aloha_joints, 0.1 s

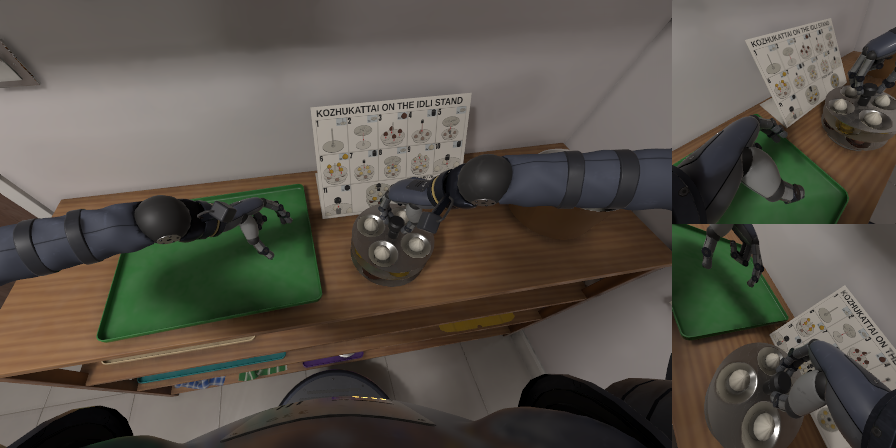R joints 99 59 -118 127 57 -40 42, 451 -157 164, -1 0 -100, 76 65 0, 27, tips 15 25 124, 24 67 126, 6 68 125, -10 42 57, -21 41 52. L joints 71 62 -94 125 52 -34 68, 442 104 151, -15 -48 -86, -95 31 0, 76, tips 15 -1 124, 24 -92 125, 6 -92 125, -10 -40 66, -21 -39 60. Torso joints 800. Base. Head -3 55. Camera 123 -4 641, 57 -3 -82, -6 -100 0
[1.232, 1.086, -1.639, 2.181, 0.915, -0.591, 1.193, 0.79, 0.015, -0.001, 0.124, 0.024, -0.092, 0.125, 0.006, -0.092, 0.125, -0.010, -0.040, 0.066, -0.021, -0.039, 0.060, 1.736, 1.033, -2.058, 2.212, 0.998, -0.703, 0.728, 0.28, 0.015, 0.025, 0.124, 0.024, 0.067, 0.126, 0.006, 0.068, 0.125, -0.010, 0.042, 0.057, -0.021, 0.041, 0.052, 0.800, 0.000, 0.000, 0.000, -0.060, 0.960]

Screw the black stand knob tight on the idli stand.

[1.235, 1.088, -1.638, 2.185, 0.918, -0.593, 1.193, 0.79, 0.015, -0.001, 0.124, 0.024, -0.092, 0.125, 0.006, -0.092, 0.125, -0.010, -0.040, 0.066, -0.021, -0.039, 0.060, 1.672, 0.982, -1.990, 2.299, 0.748, -0.994, 1.247, 0.13, 0.017, 0.038, 0.121, 0.022, 0.058, 0.123, 0.006, 0.061, 0.123, -0.011, 0.042, 0.056, -0.021, 0.041, 0.051, 0.799, 0.000, 0.000, 0.000, -0.061, 0.960]
